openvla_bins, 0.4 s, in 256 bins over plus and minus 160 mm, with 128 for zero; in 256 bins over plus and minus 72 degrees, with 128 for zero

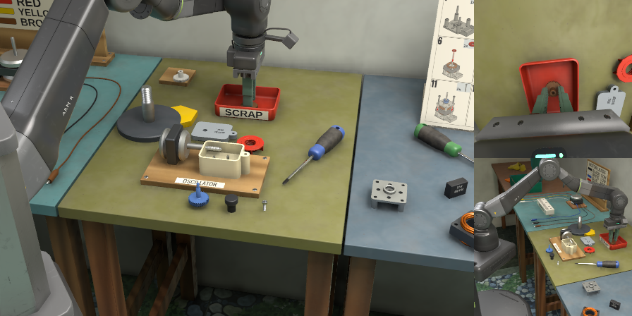R 26 -130 1398, 1 83 56, -21 55 -81, 20. Base. Camera 700, -1 -83 -56

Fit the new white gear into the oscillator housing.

117 98 117 128 128 128 46 128 128 128
